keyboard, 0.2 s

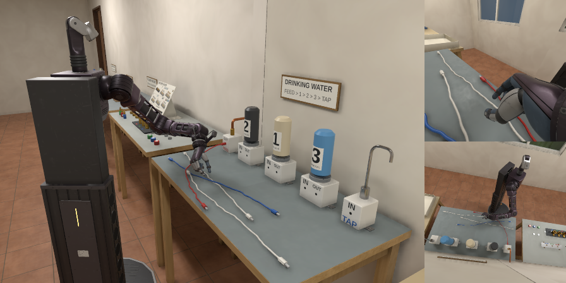R -31 551 1229, 46 83 -32, -61 3 -79, 13, tips 13 21 104, 13 57 105, 6 36 62, -8 34 55, -18 33 50. Base. Camera 636, 0 32 95, 100 1 0

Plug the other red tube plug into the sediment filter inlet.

> a4 f11 s45 e5 j1
